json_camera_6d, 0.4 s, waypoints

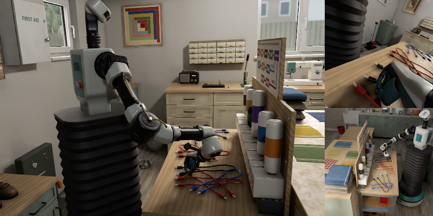R 113 307 1271, -30 92 25, -22 -32 92, 0, tips 17 42 107, 19 51 108, 6 44 73, -10 40 65, -22 39 59. Base. Camera 593, -4 -97 -22
{"arm": {"position": [0.113, 0.307, 1.271], "rotation": [-0.928, -0.223, -0.300, -0.222, -0.319, 0.921], "gripper": 0.000, "thumb": [0.017, 0.042, 0.107], "index": [0.019, 0.051, 0.108], "middle": [0.006, 0.044, 0.073], "ring": [-0.010, 0.040, 0.065], "little": [-0.022, 0.039, 0.059]}, "base": [0.000, 0.000, 0.000]}

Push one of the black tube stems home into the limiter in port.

{"arm": {"position": [0.119, 0.255, 1.252], "rotation": [-0.937, -0.313, -0.156, -0.092, -0.210, 0.973], "gripper": 0.001, "thumb": [0.022, 0.064, 0.089], "index": [0.024, 0.032, 0.091], "middle": [0.006, 0.044, 0.068], "ring": [-0.010, 0.040, 0.060], "little": [-0.020, 0.040, 0.055]}, "base": [0.000, 0.000, 0.000]}
